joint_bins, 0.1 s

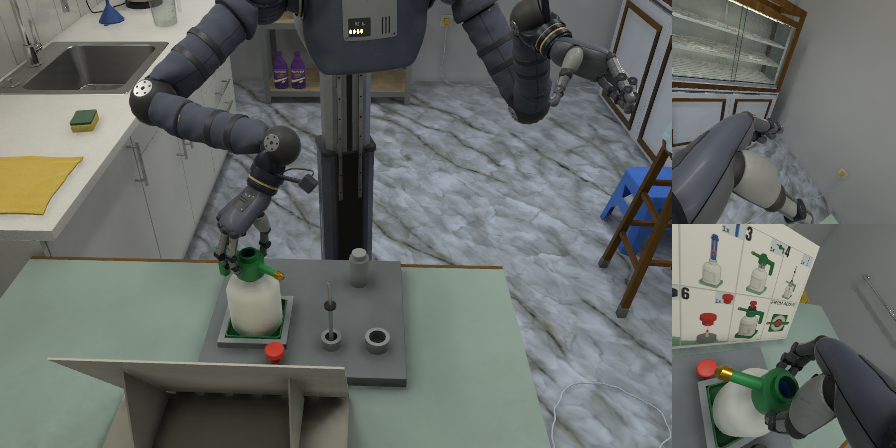R joints 41 53 -59 109 25 -101 107, 501 -342 198, 1 -1 -100, 47 -88 1, 49, tips 13 13 124, 25 78 125, 5 77 125, -10 43 56, -22 42 51. L joints 29 25 -11 131 -2 -92 94, 578 254 480, 78 -36 -52, -48 -87 -12, 96, tips 15 12 123, 21 -106 124, 4 -106 125, -13 -107 122, -28 -104 102. Torso joints 902. Base. Camera 1366 -365 899, -79 18 -59, 23 97 -2

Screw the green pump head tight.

128 128 128 128 128 128 128 146 128 126 128 128 129 128 128 129 128 128 128 128 128 128 128 128 128 128 128 128 128 128 255 128 128 128 128 128 128 128 128 128 128 128 128 128 128 128 128 128 128 128
